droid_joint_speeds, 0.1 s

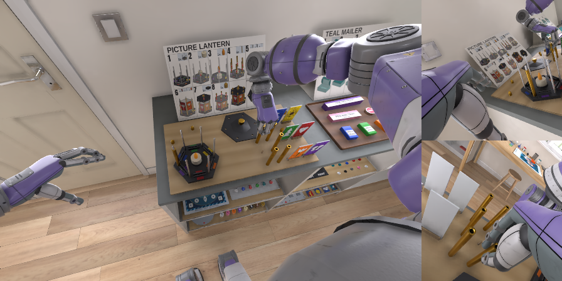R joints 94 47 -109 67 -69 97 24, 400 -342 920, 0 0 -100, -99 13 0, 6, tips 15 33 125, 24 54 126, 6 56 125, -10 40 66. L joints 3 32 16 119 85 -72 -35, 366 207 993, 12 -45 -88, -67 62 -40, 96, tips 15 12 123, 21 -106 124, 4 -106 125, -13 -107 122. Torso joints 516. Base. Head -21 55. Camera 99 -25 1401, 54 -20 -82, -35 -94 0

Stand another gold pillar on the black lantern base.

[0.00, 0.00, 0.00, 0.00, 0.00, 0.00, 0.00, 1.00, 0.000, 0.013, -0.006, -0.003, -0.019, -0.010, 0.002, -0.009, -0.005, 0.000, 0.000, 0.000, 0.00, 0.00, 0.00, 0.00, 0.00, 0.00, 0.00, 0.00, 0.000, 0.000, 0.000, 0.000, 0.000, 0.000, 0.000, 0.000, 0.000, 0.000, 0.000, 0.000, 0.000, 0.000, 0.000, 0.00, 0.00, 0.00]
